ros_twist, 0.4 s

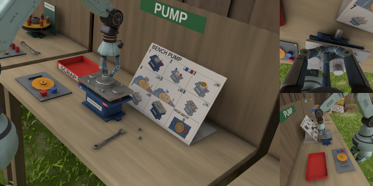R 500 -32 142, -5 -7 -100, -25 -96 8, 9, tips 0 -12 146, 12 8 147, -11 6 146. Base. Camera -324 -1022 758, 64 60 -48, 73 -68 12

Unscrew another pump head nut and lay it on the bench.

twist: {linear: {x: 0.001, y: 0.000, z: 0.000}, angular: {x: 0.12, y: 0.14, z: 2.08}}
gripper: {position: 0.000}
thumb: {thumb_x: 0.000, thumb_y: 0.000, thumb_z: 0.000}
index: {index_x: 0.000, index_y: 0.000, index_z: 0.000}
middle: {middle_x: 0.000, middle_y: 0.000, middle_z: 0.000}
cmd_vel: {linear: {x: 0.000, y: 0.000}, angular: {z: 0.000}}
